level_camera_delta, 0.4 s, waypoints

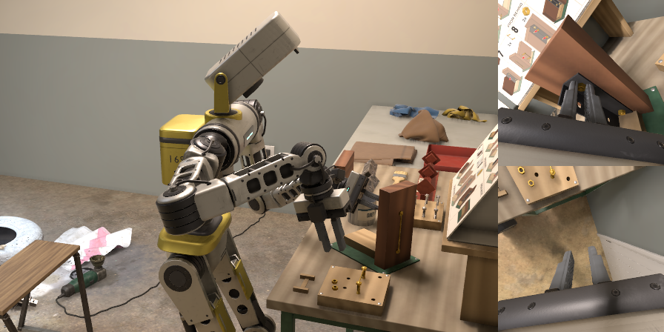R 184 614 1213, 30 95 -7, 85 -30 -43, 24. L 373 680 1582, 83 22 -52, -41 86 -29, 12. Base. Camera 1667, 0 33 94, 100 0 0

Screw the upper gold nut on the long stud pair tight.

R500500500 L502502500532500455495
